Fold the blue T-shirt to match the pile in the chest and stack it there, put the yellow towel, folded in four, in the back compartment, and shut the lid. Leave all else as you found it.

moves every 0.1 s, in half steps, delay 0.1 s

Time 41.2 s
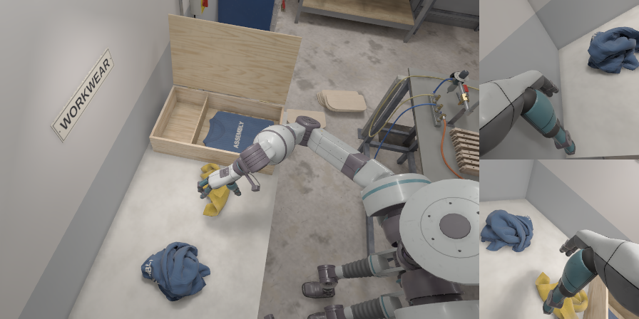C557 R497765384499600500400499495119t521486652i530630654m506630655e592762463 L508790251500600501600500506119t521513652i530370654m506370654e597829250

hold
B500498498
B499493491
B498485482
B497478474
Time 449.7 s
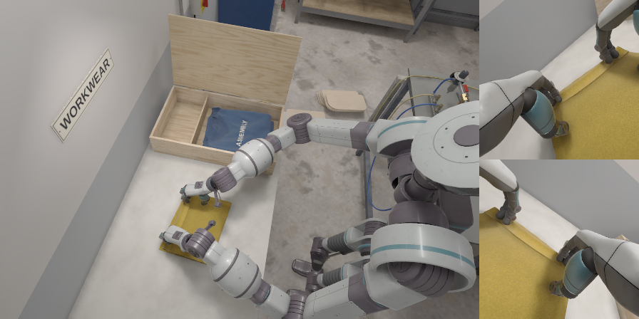C557 R468815399495600501402494520055t521521653i530596654m506596654e587761466 L453815351495600502591506459054t522479653i530405654m506405654e570796277

R493502502t500501500i500500501m500501500 L495502502t500503500i500496500m500495500
R493502502m500501500 L495504502t500500501i500499500m500499500
R492504504t500499501i500501500 L495504502t500501500m500501500
Rt500497501i500502500m500502501 L495502502t500501500i500501500
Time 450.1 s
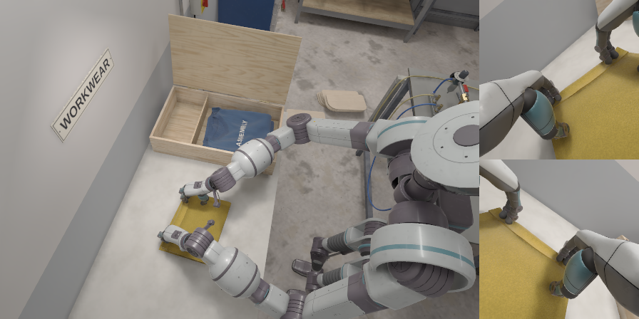C557 R467815399495600501402495520054t521521653i530596655m506595654e587761465 L452815351495600502591506459060t521481653i530402654m506401654e570796278

R495502502 L495502502t500503500i500498501m500499501
R493504502t500495500i500505500m500505501 L492504504
R492504504t500498500i500503500m500503501 Lt500503500i500497500m500498500
R492504504t500495499i500506499m500507500 L495504502t500504500i500496500m500496500
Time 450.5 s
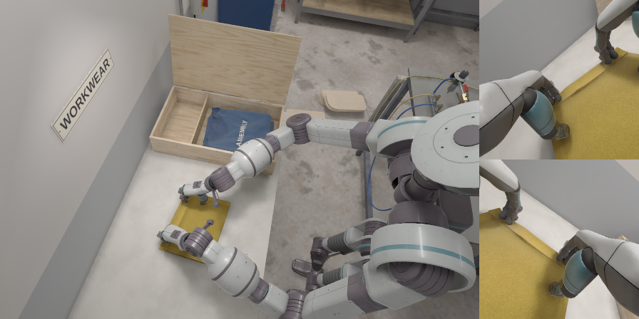C557 R466815399495600501402495520059t521518654i530597655m506597654e586760465 L451815352495600502591506459062t521484653i530401655m506401655e569796278

R493504502t500497499i500504499m500504500 L493502502t500502500
R493502502t500494500i500507500m500508500 L492502504t500505500i500493500m500493500
R493502502t500496500i500504500m500505500 Lt500503500i500496500m500495500
R493502502t500493500i500507500m500509500 L493504502t500507500i500493500m500493500
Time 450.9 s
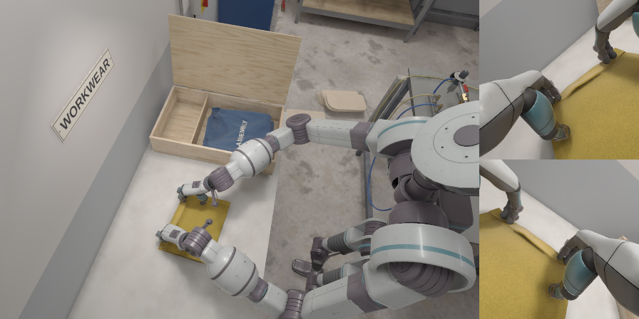C557 R465815399495600501402495520067t521515653i530603654m506602654e586760464 L450815352495600502591506459069t521487653i530397655m506397654e568795279

R493504502t500495500i500504500m500505500 L493502502t500505500i500496500
R493502502t500492500i500507500m500508500 L495502502t500508499i500493499m500492500
R493502502i500504500 L495502502
R495502502t500491500i500506500m500507501 L495502502t501508499i500494499m500494500
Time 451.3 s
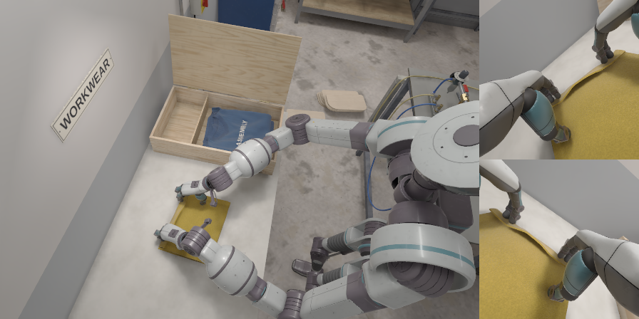C557 R463815399495600501402495520080t521509653i530609654m506609654e585760464 L449815352495600502591506459081t521492653i530390654m506390654e568795279

R496504501i500501500m500501500 L496502501t501507500i500498500m500499500
R497502501t500491500i500501500m500501500 L496502501t501507500
R497502501m500499500 L496502501t500505501i500501501
R497504501 Lt500503500
